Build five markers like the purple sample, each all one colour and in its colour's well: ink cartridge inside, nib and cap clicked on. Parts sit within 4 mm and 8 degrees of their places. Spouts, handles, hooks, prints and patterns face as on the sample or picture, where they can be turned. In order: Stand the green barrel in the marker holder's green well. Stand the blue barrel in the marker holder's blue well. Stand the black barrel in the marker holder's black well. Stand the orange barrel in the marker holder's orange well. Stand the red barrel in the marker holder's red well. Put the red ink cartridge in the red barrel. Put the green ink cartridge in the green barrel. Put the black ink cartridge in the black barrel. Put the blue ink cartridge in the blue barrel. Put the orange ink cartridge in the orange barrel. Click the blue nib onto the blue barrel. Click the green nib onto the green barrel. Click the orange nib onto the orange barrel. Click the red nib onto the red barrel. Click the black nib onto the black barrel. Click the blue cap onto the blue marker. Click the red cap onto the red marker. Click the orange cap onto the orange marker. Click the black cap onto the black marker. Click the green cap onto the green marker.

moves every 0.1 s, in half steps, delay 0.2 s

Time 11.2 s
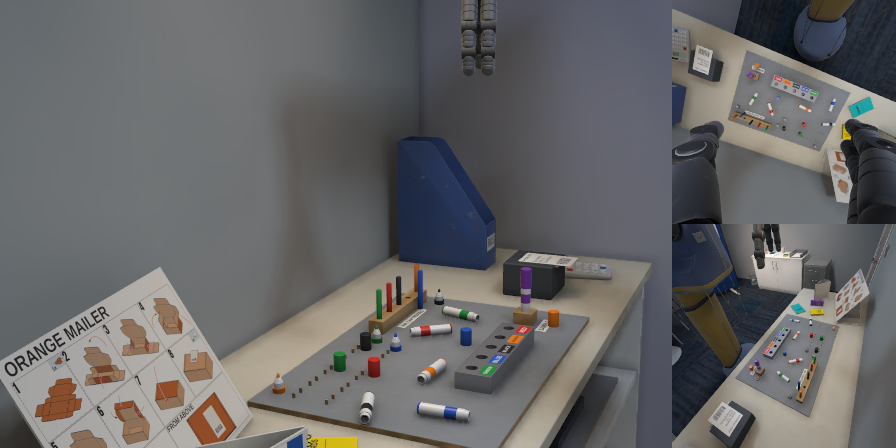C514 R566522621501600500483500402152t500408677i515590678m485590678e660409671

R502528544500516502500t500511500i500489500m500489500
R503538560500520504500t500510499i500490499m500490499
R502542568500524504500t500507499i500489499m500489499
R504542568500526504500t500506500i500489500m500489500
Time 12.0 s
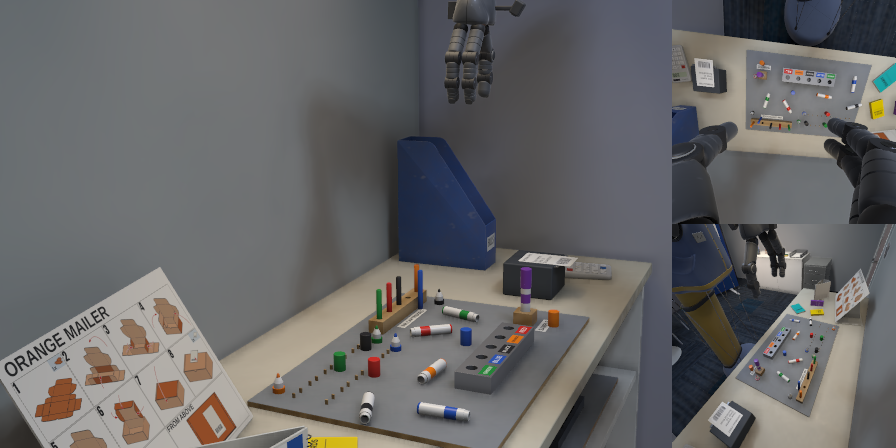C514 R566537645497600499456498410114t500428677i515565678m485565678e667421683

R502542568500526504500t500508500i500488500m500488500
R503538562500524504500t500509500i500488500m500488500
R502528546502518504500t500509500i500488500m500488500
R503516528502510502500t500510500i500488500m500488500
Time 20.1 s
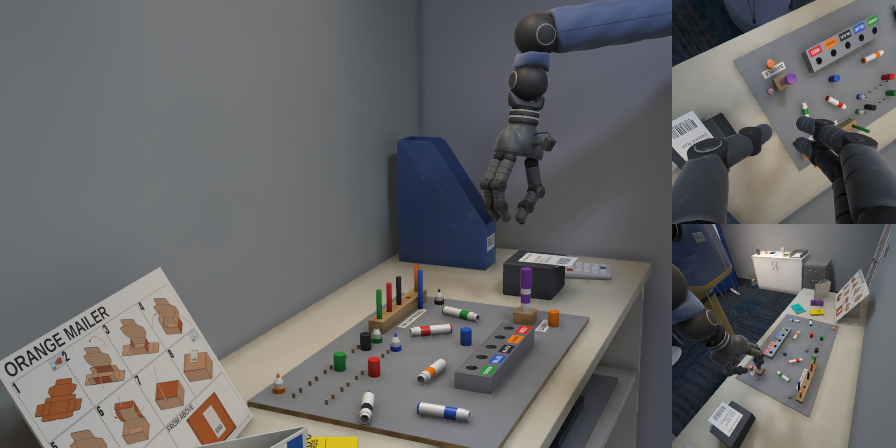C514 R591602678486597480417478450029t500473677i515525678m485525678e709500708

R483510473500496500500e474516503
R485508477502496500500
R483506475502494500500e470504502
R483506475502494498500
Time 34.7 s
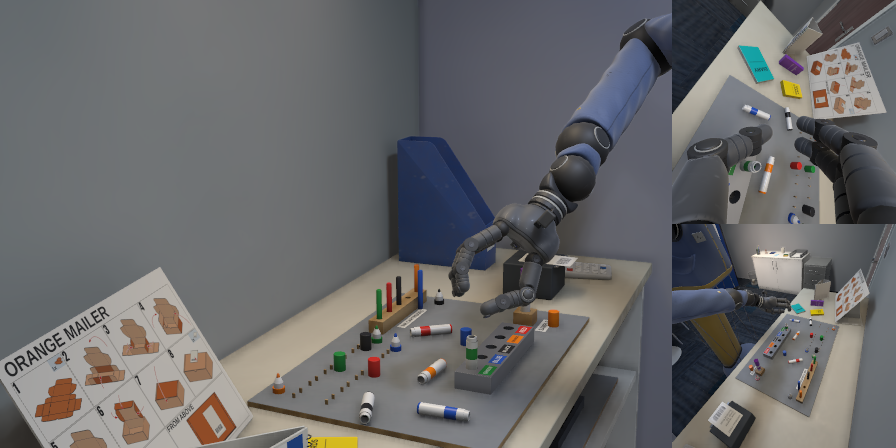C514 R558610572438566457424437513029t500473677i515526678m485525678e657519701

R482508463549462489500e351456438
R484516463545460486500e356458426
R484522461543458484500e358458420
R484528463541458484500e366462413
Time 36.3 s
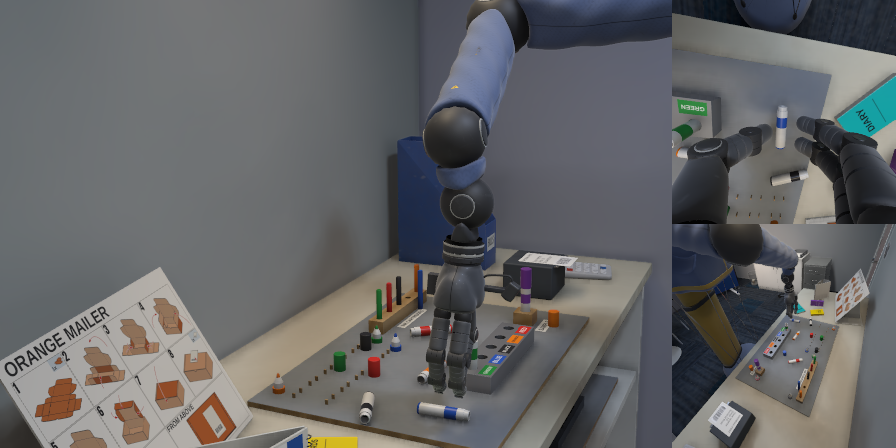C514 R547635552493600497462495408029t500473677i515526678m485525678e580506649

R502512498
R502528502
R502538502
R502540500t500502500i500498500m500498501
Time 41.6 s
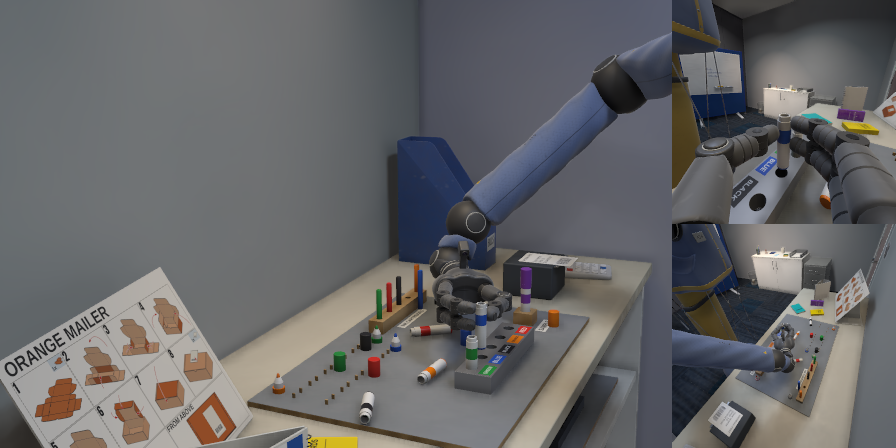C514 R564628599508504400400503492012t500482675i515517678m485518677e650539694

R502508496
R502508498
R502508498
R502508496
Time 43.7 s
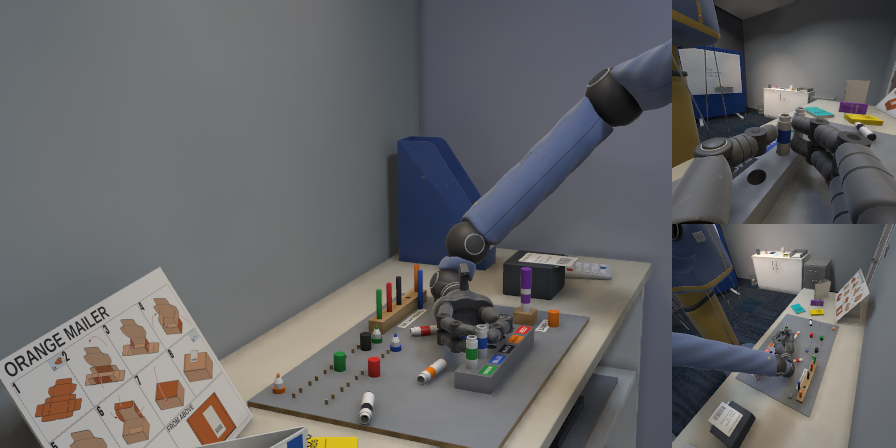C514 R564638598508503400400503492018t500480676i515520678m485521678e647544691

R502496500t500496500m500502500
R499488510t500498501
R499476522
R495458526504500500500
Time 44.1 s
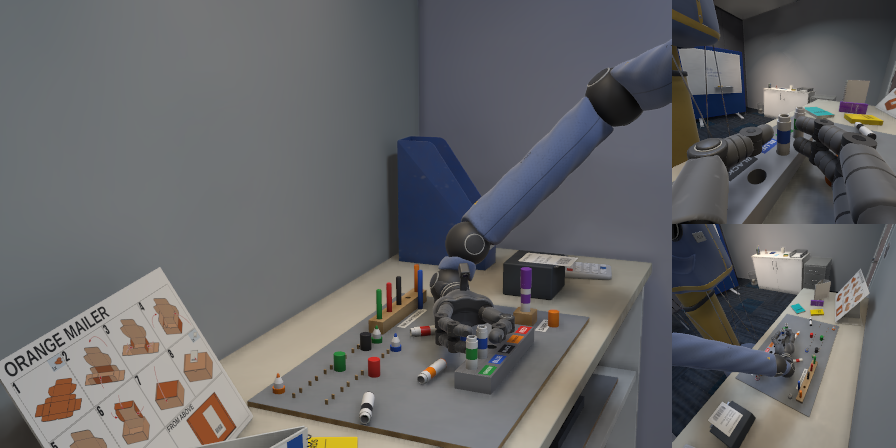C514 R564638599508503400400503492027t500474676i515525678m485524678e647544691

R491442520508500500500m500501500
R480430495520500501500e497434522
R468426466530500500500
R453424445544502500500e485432511
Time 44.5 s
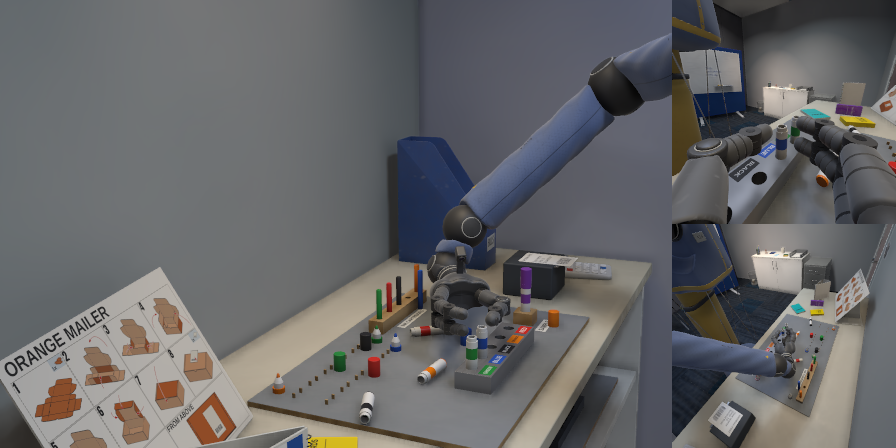C514 R562630604507506400400504493029t500473677i515525678m485525678e649538694

R445428435554502501500
R441440433560502503500
R440456429560504503500
R440474427560506503500
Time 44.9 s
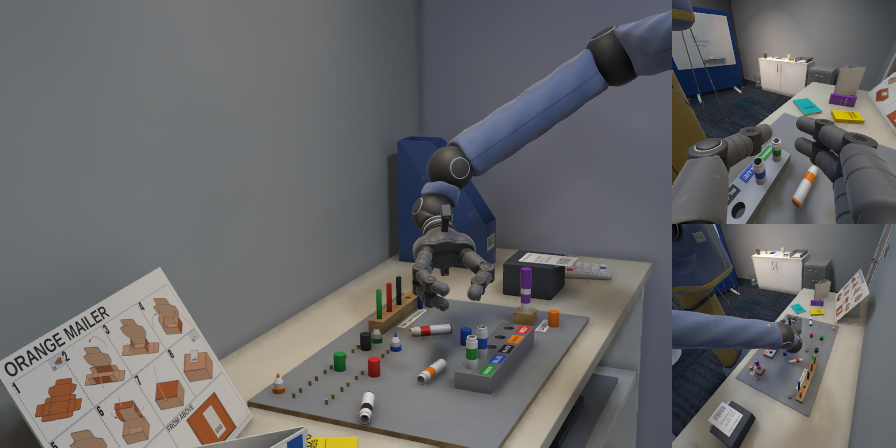C514 R551614592506541409400506496029t500473677i515525678m485526678e643519697

R440486427562506503500e392446450
R442498431560504503500
R445506433556504503500e374468419
R451516437550506505500
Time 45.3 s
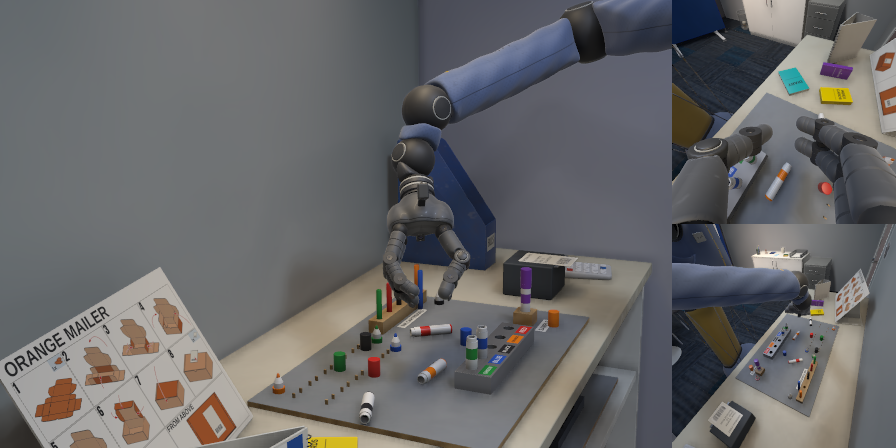C514 R538611580503573431400505502029t500473677i515525678m485526678e628510691

R455528442546506504500
R459538444546504502500
R461544446544504504500
R463550448540504504500e398494379
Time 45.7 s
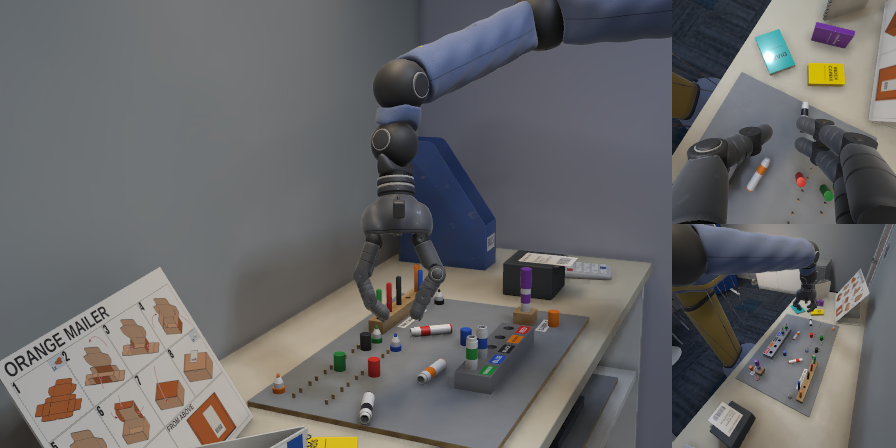C514 R526615568499593463400502507029t500473677i515525678m485526678e602504673

R466556452538504504500e406502373
R470558458534504504500e420512378
R478554465526504503500
R489542477516502501500
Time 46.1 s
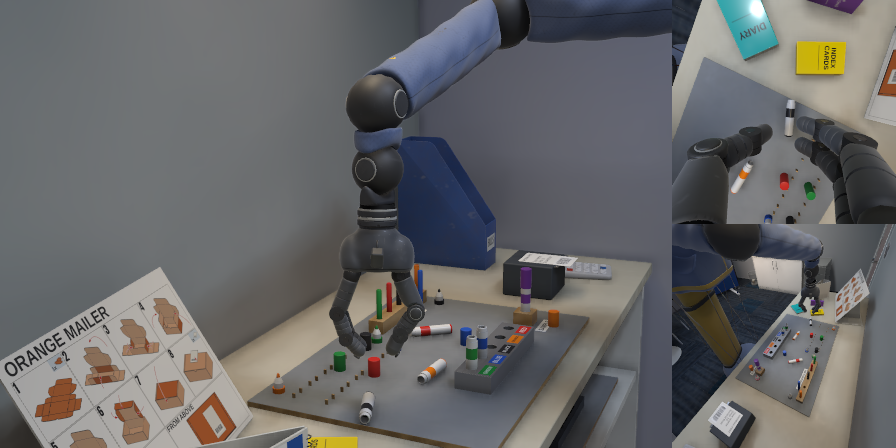C514 R517626559497600492400497509029t500473677i515525678m485526678e579503648

R499524490
R502512498
hold
hold
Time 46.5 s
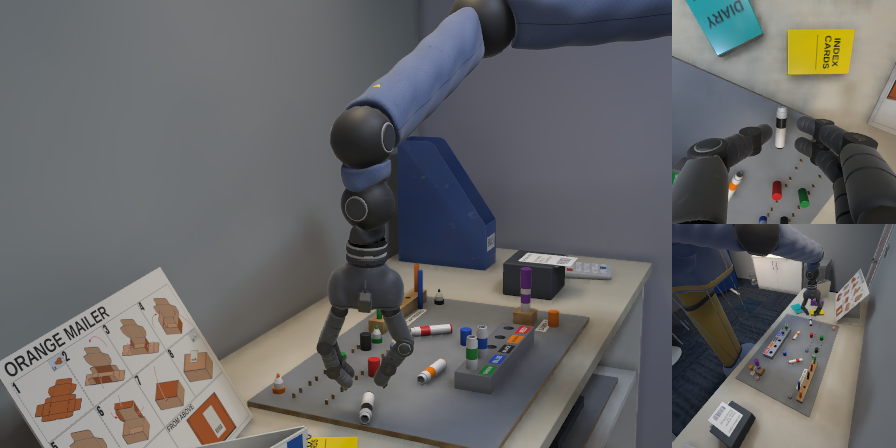C514 R513635555496600505401496511029t500473677i515525678m485526678e571506633

hold
hold
R502500498
R504512500
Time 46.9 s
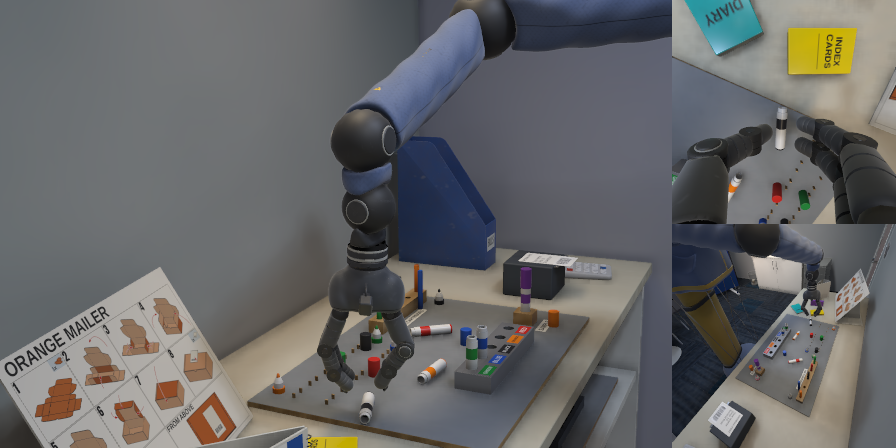C514 R513635554496600505401495510029t500473677i515525678m485526678e571506633

R506526502
R504538500
R504540498t500502500i500498500m500498500e498526492
R502534498t500503499e498522492
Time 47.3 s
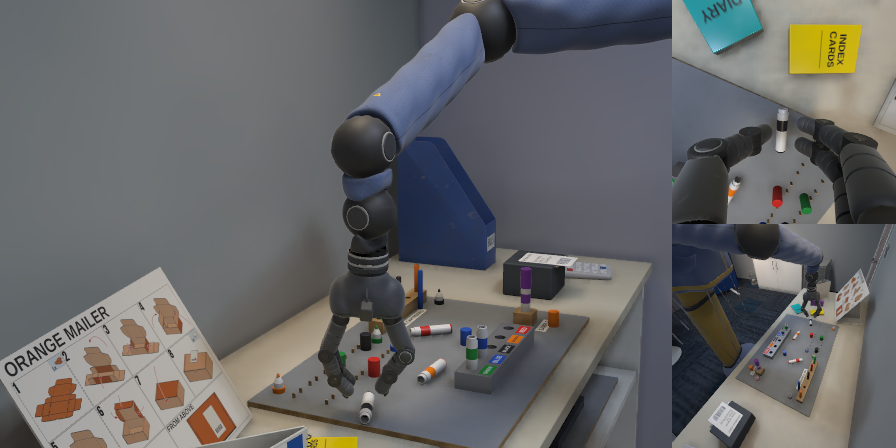C514 R514639555496600505401496510029t500473677i515525678m485526678e571510633

R502522498t500503500i500497500m500498500e498516494
R502514498t500502500i500499500
R502506500t500505499i500497499m500497499
R502500500t500501500i500499500m500499500
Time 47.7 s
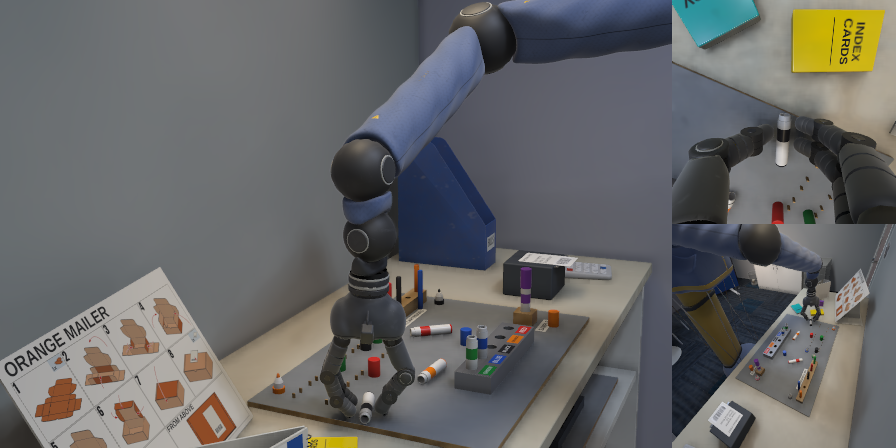C514 R514647555496600505401496510024t500476676i515523678m485524678e570513631

Rt500503499i500497499m500498499
Rt500505498i500496499m500496499
Rt500506498i500495499m500495499
hold
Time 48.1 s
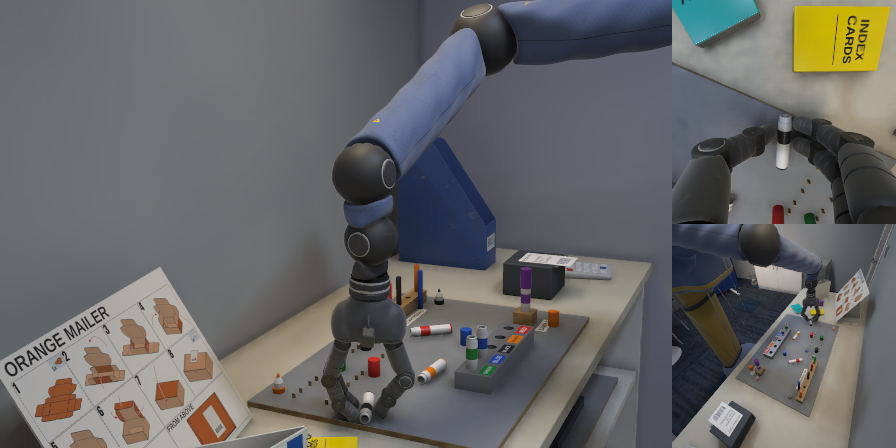C514 R514647555496600505401496510020t500478676i515521677m485522677e571513632

Rt500504499i500497499
Ri500496499m500497499
hold
hold
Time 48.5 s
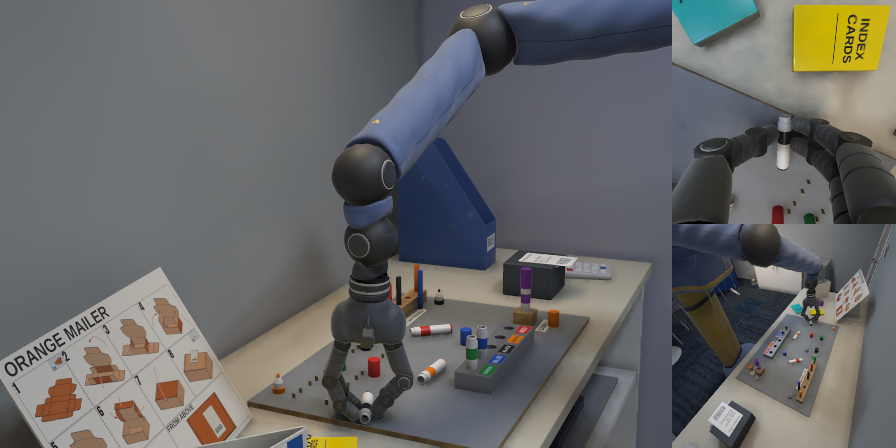C514 R514647555496600505401496510013t500482675i515518677m485519677e571513632

R502486498
R506472500498500500500t500504499
R515450513490498499500m500497500
R527432527480498499500e546468586
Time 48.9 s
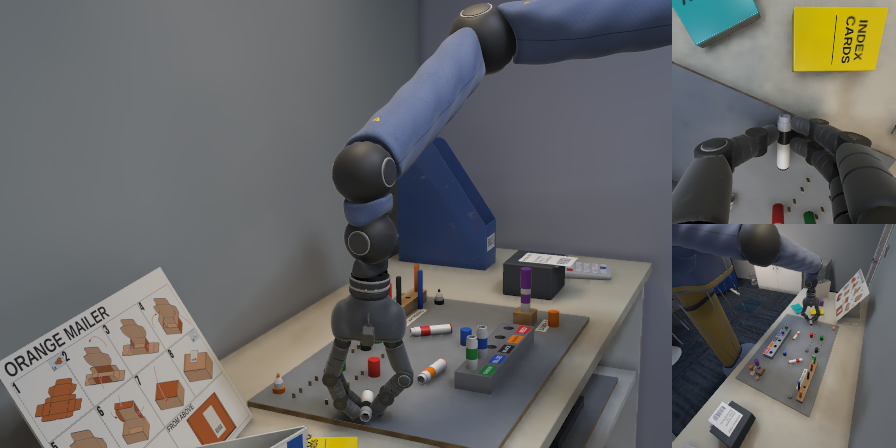C514 R514646555496600505401495510013t500482675i515518677m485519677e571513632

R536426540470498498500e566458614
R542434544464496496500t500504499i500496499e584476623
R546440546462494496500m500496499e594498621
R544440546462496496500t500505499e602502615
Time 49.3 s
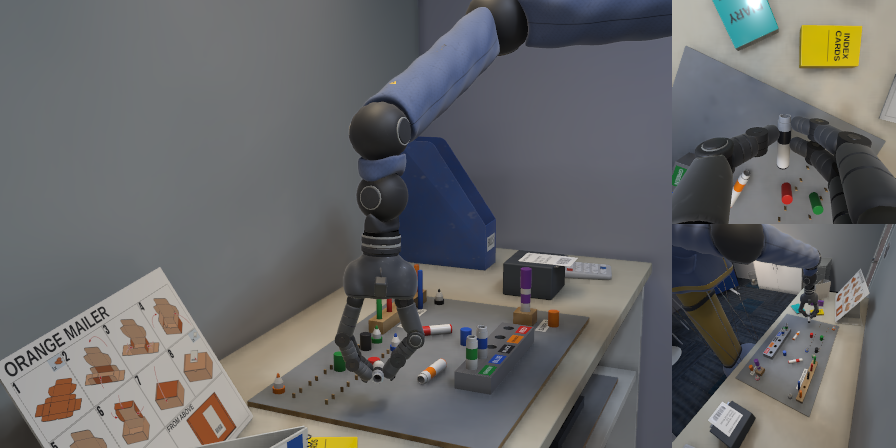C514 R522631563497599485400498509013t500483675i515518677m485518677e585505655

R547446551460496496500e612510612
R547442551458494496500i500496499e617508602
R551446555454494496500i500495499m500496499e617514592
R557450559450494495500t500505498
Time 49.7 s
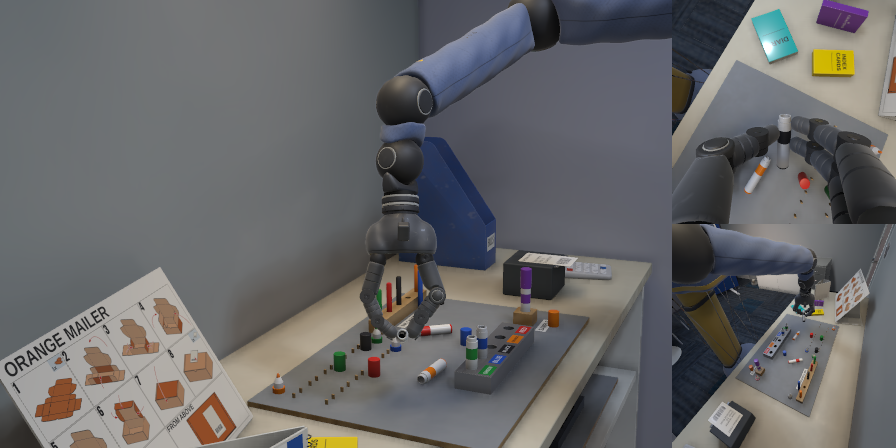C514 R531619573499591458400502505012t500483676i515518677m485518677e609505679

R561456565448494497500t500506498
R568472572442494497500
R574488578436494497500
R576504582432494496500e604548537
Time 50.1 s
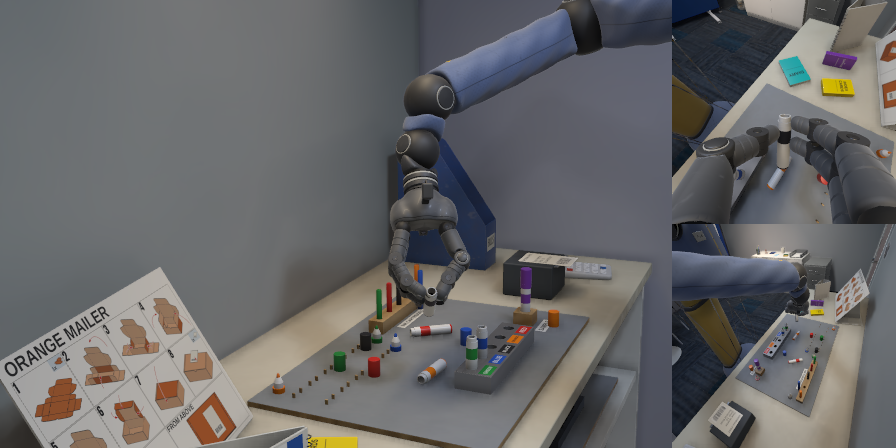C514 R545609586503568427400505500012t500483676i515518677m485518677e637510695

R576518580432496496500e577552524
R570538574438496497500
R563554563446496499500
R552564549456498500500
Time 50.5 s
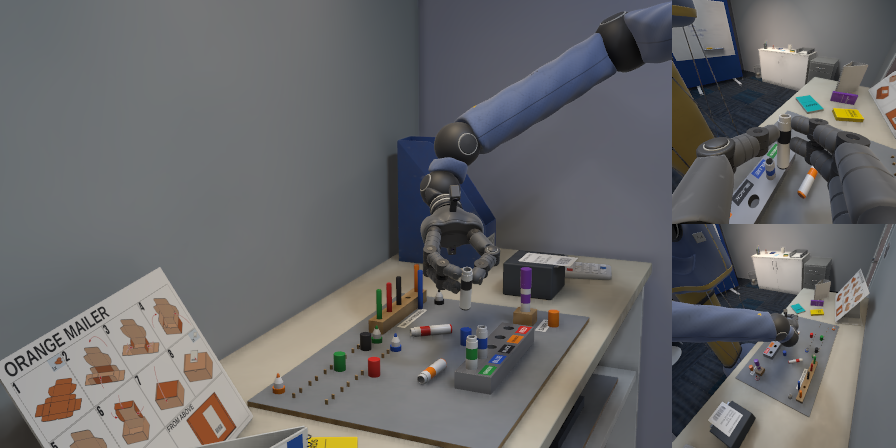C514 R561612602507528404400504494012t500483676i515518678m485518678e655521701

R538566534468498498500
R521550515484498499500
R508530502494500500500
R504512498
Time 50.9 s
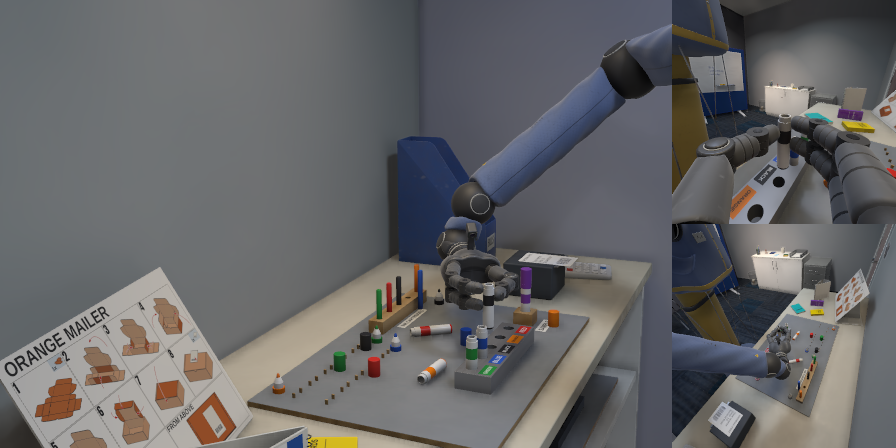C514 R569625610508505400400503492012t500483676i515518678m485518678e655533698

hold
hold
R502504496
R502508494502500500500
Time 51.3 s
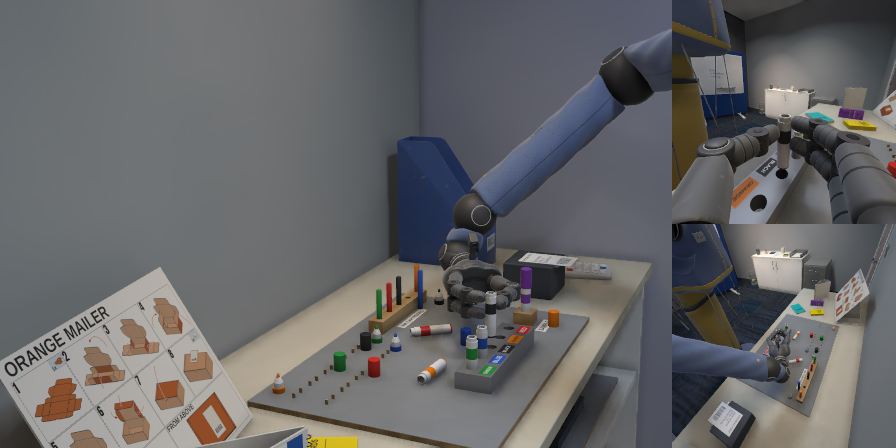C514 R570627611508504400400503492012t500483676i515518678m485518678e655535697

R504510494
R504508494
R502508496
R502506498
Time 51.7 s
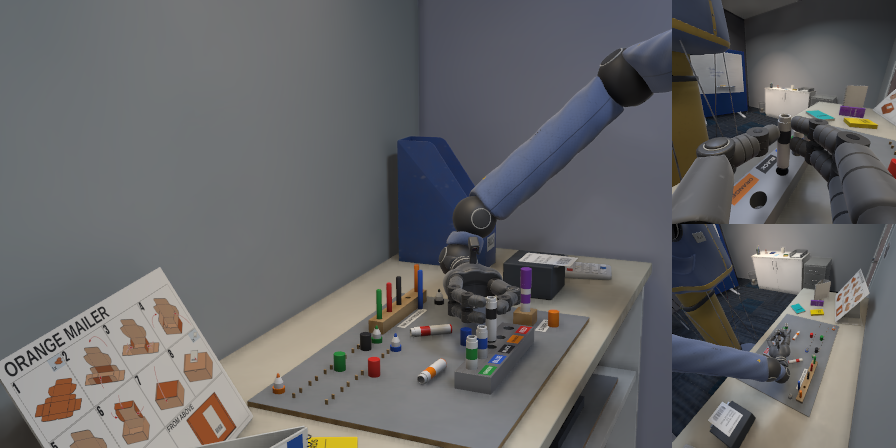C514 R570629610508504400400503492012t500483676i515518678m485518678e654535697

R502508498
R502508498
R502508498
R502506498
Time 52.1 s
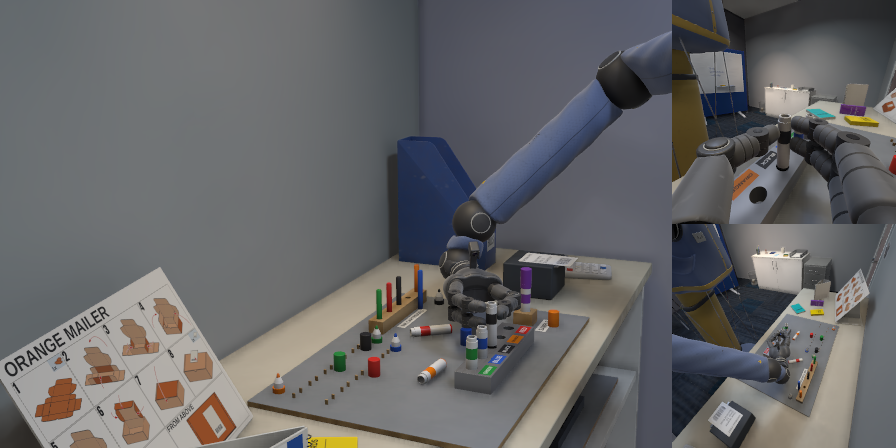C514 R570631610508504400400503492012t500483676i515518678m485518678e653536696

R502504496
hold
hold
hold
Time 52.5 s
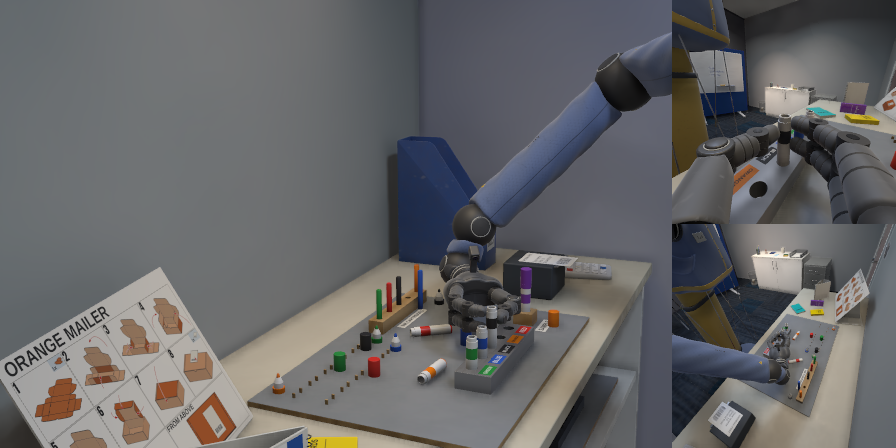C514 R570633610508504400400503492012t500483676i515518678m485518678e653538696

R502504498
R502514498
R500518498m500495498
R500514498t500504499i500496499m500496499
R502508498t500501500i500499500m500499500
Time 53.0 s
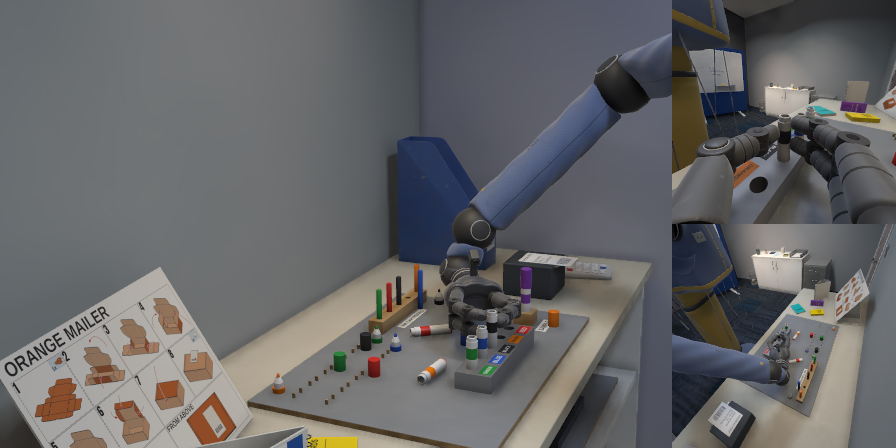C514 R570636610508504400400503492012t500483676i515518678m485518677e651539695

Rt500499500i500501500m500501500
R502498496t500498500i500502500m500503500
Rt500497500i500504500m500504500
Rt500496500i500505500m500505500
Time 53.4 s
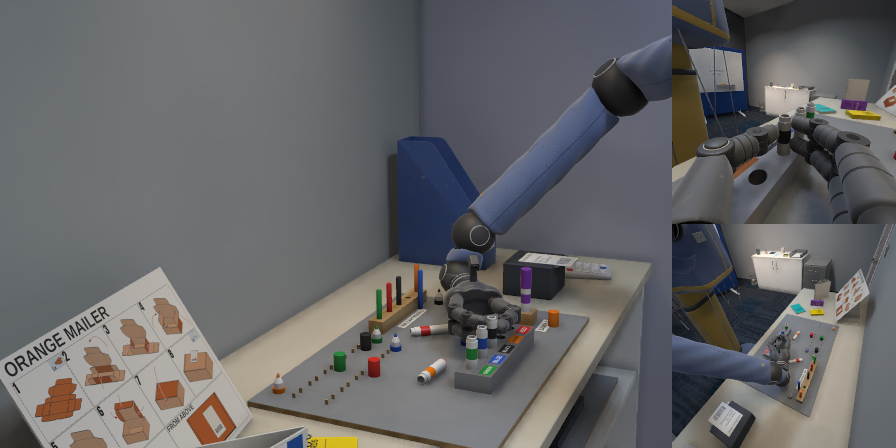C514 R570637610508504400400503492015t500481676i515519678m485519678e651540694

Rt500494500i500505500m500504500
Rt500494500m500503500
R502496500i500502500
R501484510
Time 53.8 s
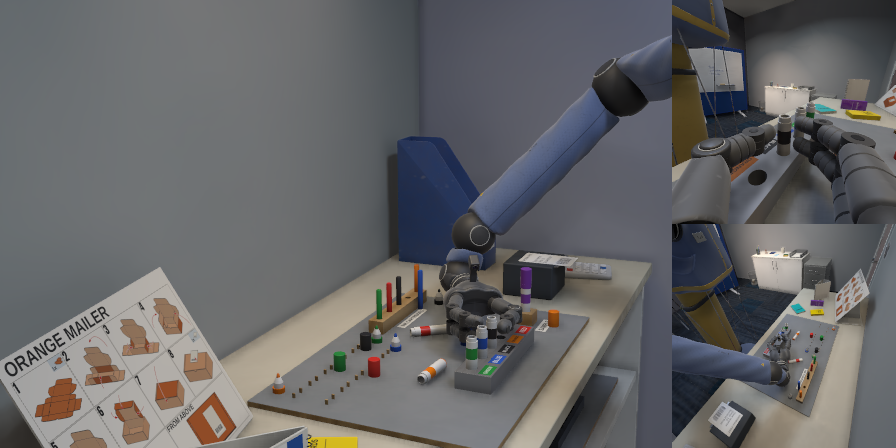C514 R570637610508504400400503492026t500475676i515524678m485524678e651540694

R499468524500500502500i500501500m500501500
R497444528501498510500
R495424522505498522500
R491420510508496542500
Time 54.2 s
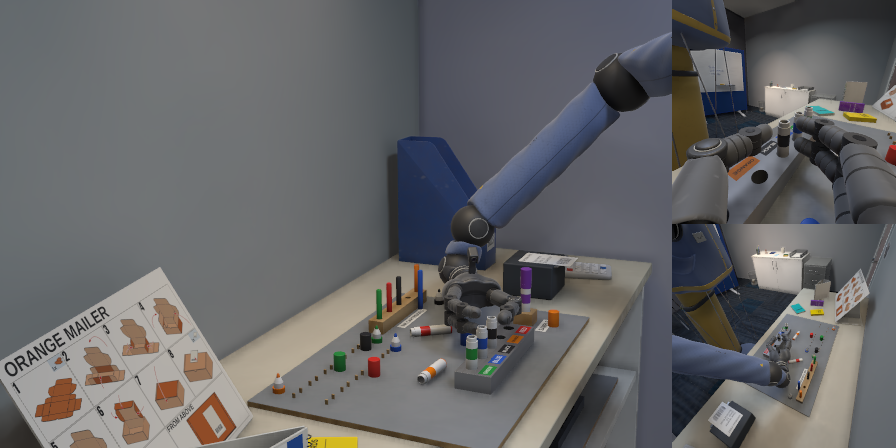C514 R569633614508505400400501492029t500473676i515525678m485525678e652538696

R490428493511492563500
R487452485514486575500
R487476483514484579500
R487490483514480579500
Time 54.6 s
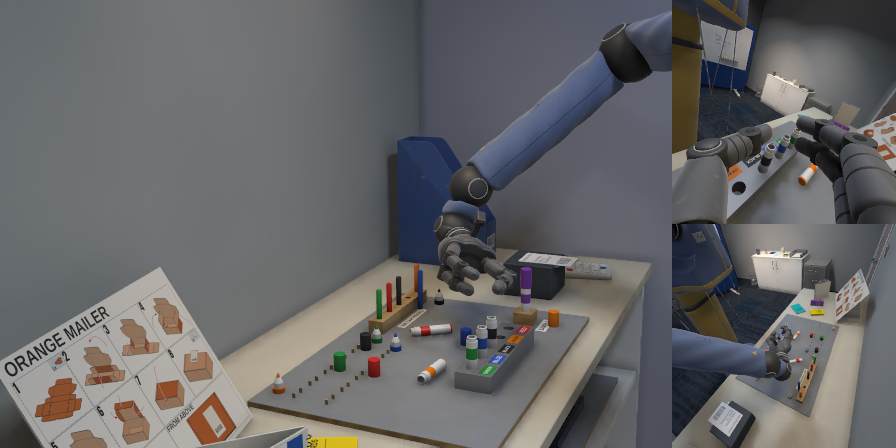C514 R567618615508515402407466487029t500473676i515525678m485525678e655523700

R487494483516476585500
R485494481517472589500
R485494479517466591500e464438492
R483492477519458591500
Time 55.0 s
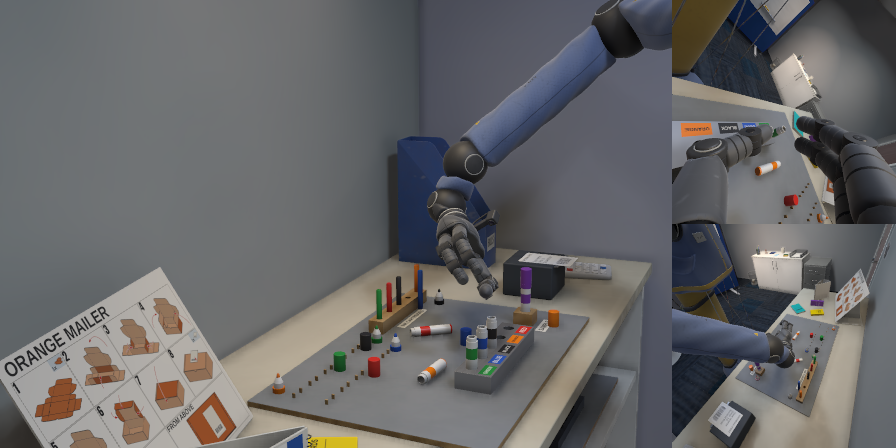C514 R563617612508535407455418465029t500473676i515525678m485525678e650508701

R483492477519452591500
R483494479519448589500
R485494479520444585500e455432480
R485494477518440583500e449428473
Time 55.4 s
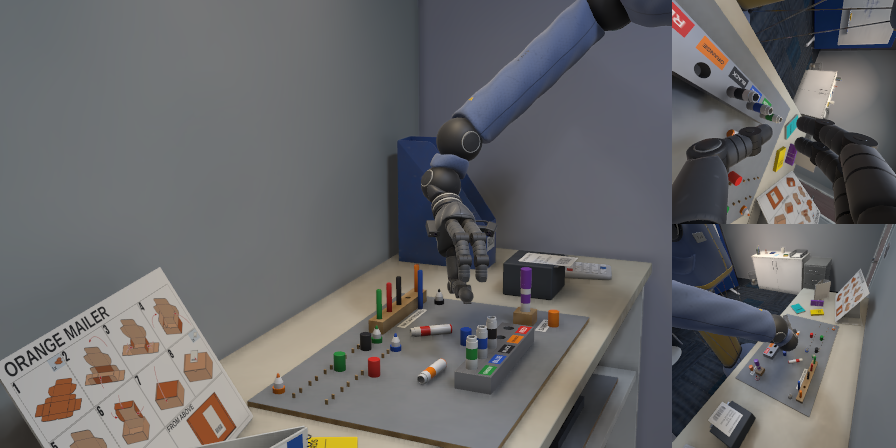C514 R560617608509552415521415451029t500473676i515525678m485525678e644497699

R483494479518436579500
R483494479520432577500
R485494477520428573500
R485494477520424569500e452450463
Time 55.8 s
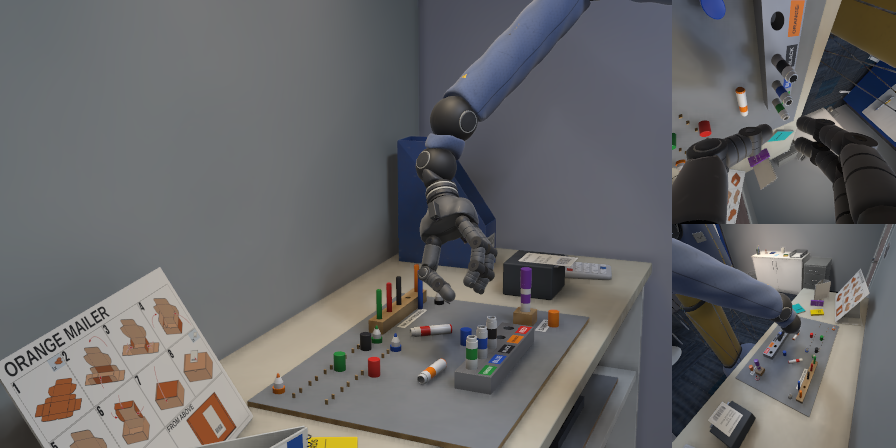C514 R556616605508569428583456467029t500473676i515525678m485525678e634482694

R483494477521420563500e452464463
R483494477521418559500e452466461
R483494477521416555500e450464457
R485496477521412551500e448464453
